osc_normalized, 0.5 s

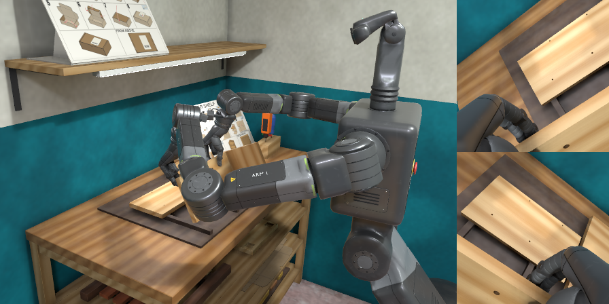R 518 -95 188, -35 7 -93, 93 -6 -36, 9, tips 16 37 124, 24 61 125, 6 61 126, -10 43 56, -22 42 51. L 532 95 188, -36 -5 -93, -93 5 35, 9, tips 15 -36 123, 22 -60 124, 6 -60 125, -10 -43 56, -22 -42 50. Base. Camera -82 1036 689, 42 -85 -34, -89 -45 3

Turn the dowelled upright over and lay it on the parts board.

[0.002, 0.025, -0.231, 0.038, 0.398, 0.000, 1.00, 0.006, -0.001, 0.006, -0.001, -0.001, -0.007, 0.000, 0.000, 0.000, 0.000, 0.000, 0.000, 0.000, 0.000, 0.000, 0.001, 0.021, -0.232, 0.023, 0.398, -0.001, 0.99, 0.000, 0.000, 0.000, 0.000, 0.000, 0.000, 0.000, 0.000, 0.000, 0.000, 0.000, 0.000, 0.000, 0.000, 0.000, 0.000, 0.000, 0.000]
